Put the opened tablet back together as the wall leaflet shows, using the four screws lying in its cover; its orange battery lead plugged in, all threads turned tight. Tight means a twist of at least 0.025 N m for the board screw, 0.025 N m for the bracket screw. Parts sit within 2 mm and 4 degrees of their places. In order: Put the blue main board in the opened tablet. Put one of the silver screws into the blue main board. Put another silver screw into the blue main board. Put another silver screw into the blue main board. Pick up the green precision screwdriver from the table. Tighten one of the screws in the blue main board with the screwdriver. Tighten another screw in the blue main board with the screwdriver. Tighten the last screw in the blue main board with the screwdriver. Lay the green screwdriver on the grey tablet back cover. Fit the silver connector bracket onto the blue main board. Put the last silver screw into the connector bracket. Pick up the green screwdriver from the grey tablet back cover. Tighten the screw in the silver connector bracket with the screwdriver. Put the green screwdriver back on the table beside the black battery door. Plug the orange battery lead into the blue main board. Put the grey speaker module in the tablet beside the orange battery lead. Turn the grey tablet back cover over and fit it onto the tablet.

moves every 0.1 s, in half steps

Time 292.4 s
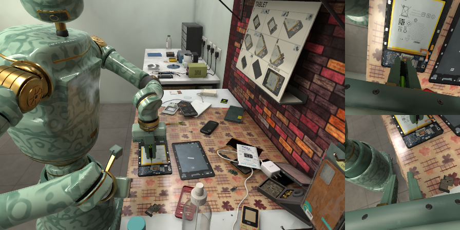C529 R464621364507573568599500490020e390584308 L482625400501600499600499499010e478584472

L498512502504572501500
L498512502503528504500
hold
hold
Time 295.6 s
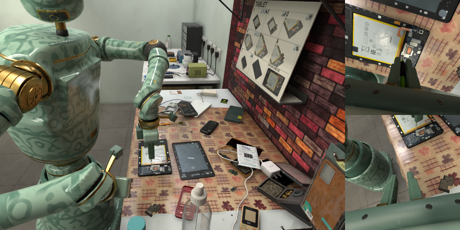C529 R464621364507573568599500490020e390584309 L482625400500600500520500402010e484547470

hold
hold
L500502500
L502506500
L500512502
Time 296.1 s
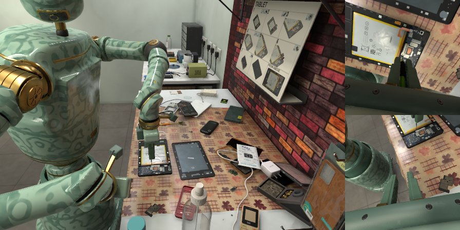C529 R464621364507573568599500490020e390584309 L482625400500600500520500402010e484548470

L498514502500508500500
L498512502500548500500
L498512500502590502500
L498512500502612502500
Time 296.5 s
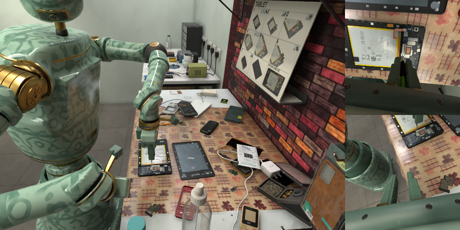C529 R464621364507573568599500490020e390584309 L482626400501600499488499401010e485551471

L498512502502618502500
L496512503502618502500
L496512503504620501500
L496512503504620501500
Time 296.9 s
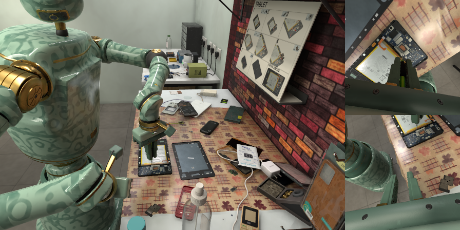C529 R464621364507573568599500490020e390584309 L482626400501600499418500443010e485557472

L496512503502620502500
L497512505502618502500
L497512505504618501500
L497512505504618501500e492542501
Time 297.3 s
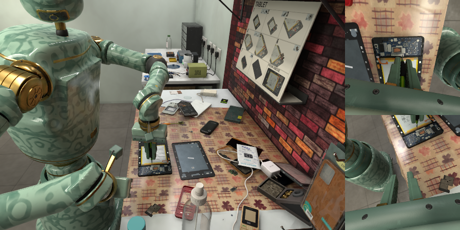C529 R464621364507573568599500490020e390584309 L482626400500600499403501524010e485564473

L497512505504618501500e492542501
L499512504504618501500
L499512504504618501500
L499512504502620502500
